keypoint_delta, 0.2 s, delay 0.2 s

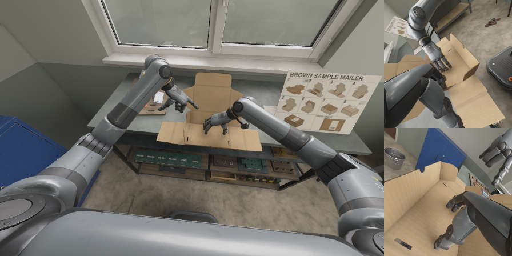R 128 566 419, -2 100 1, -99 -2 12, 82, tips 17 -3 124, 28 95 125, 6 96 125, -17 96 121. L -75 441 442, -24 97 0, -97 -23 4, 55, tips 20 30 114, 25 -42 64, 6 -40 65, -22 -145 97. Base. Head 5 52. Camera 1444, 0 79 62, 100 0 0

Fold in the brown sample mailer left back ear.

R503513501482500499513500494t499510500i500500500m500496501r500500500 L516491506507502506507499500t500501500i500501501m500500500r500500500 B500500500
